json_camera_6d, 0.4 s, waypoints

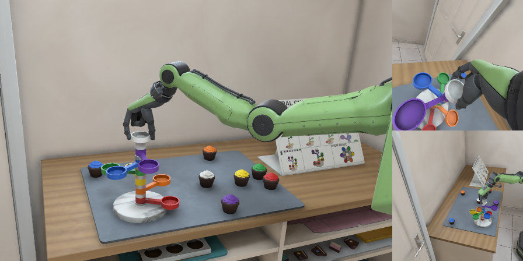R -166 14 1169, -5 94 34, -88 -20 44, 26, tips -4 17 125, 35 72 126, 6 44 70, -10 41 62. Base. Camera 671, 5 -94 -34
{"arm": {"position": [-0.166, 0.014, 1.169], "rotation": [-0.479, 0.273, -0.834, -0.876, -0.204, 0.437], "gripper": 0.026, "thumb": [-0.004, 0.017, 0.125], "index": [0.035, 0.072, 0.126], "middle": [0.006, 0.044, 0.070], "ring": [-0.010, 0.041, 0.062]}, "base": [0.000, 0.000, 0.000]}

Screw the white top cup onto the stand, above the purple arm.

{"arm": {"position": [-0.166, 0.014, 1.169], "rotation": [-0.479, 0.274, -0.834, -0.876, -0.202, 0.438], "gripper": 0.018, "thumb": [0.015, 0.028, 0.123], "index": [0.020, 0.061, 0.123], "middle": [0.006, 0.044, 0.070], "ring": [-0.010, 0.041, 0.061]}, "base": [0.000, 0.000, 0.000]}
